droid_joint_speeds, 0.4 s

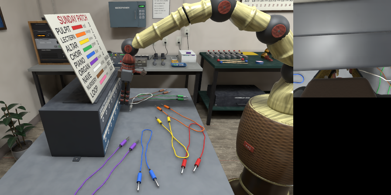R joints 25 42 16 61 1 53 -6, 741 -330 65, 13 -5 -99, -34 -94 0, 12. Torso joints 182. Base. Camera 895 553 494, -27 -87 -42, -95 30 -1

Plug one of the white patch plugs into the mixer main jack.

[0.01, -0.07, 0.03, 0.07, 0.01, -0.04, -0.01, 1.00, 0.000, 0.001, 0.000, 0.000]
